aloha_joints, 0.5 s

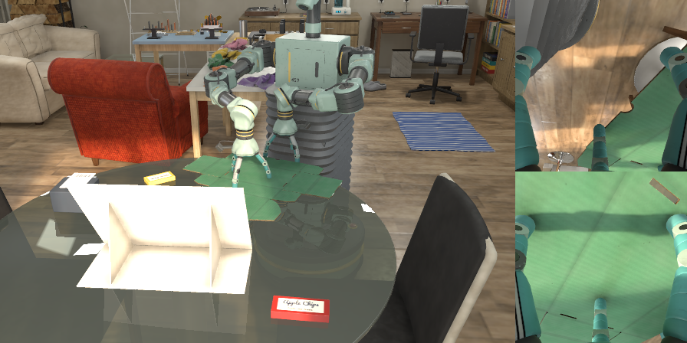R joints 81 9 -91 64 115 -101 -93, 584 -36 14, 0 0 -100, -100 1 0, 142, tips 0 -83 146, 72 40 146, -71 40 146. L joints 83 13 -101 123 108 -100 23, 323 6 10, -1 0 -100, 50 87 0, 139, tips 0 77 147, 68 -39 147, -66 -41 147. Torso joints 263. Base. Camera 2006 712 762, -82 -40 -41, -44 90 -2
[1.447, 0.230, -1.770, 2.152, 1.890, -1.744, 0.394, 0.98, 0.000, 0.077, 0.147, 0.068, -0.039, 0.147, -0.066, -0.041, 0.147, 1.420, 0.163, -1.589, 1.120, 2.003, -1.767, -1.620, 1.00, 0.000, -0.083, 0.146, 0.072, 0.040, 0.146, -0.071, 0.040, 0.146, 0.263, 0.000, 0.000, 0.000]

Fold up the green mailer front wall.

[1.460, 0.236, -1.760, 2.137, 1.891, -1.749, 0.361, 1.00, 0.000, 0.079, 0.146, 0.067, -0.039, 0.147, -0.069, -0.039, 0.146, 1.394, 0.168, -1.596, 1.133, 1.969, -1.739, -1.621, 0.95, 0.000, -0.081, 0.147, 0.066, 0.038, 0.149, -0.070, 0.039, 0.148, 0.262, 0.000, 0.000, 0.000]
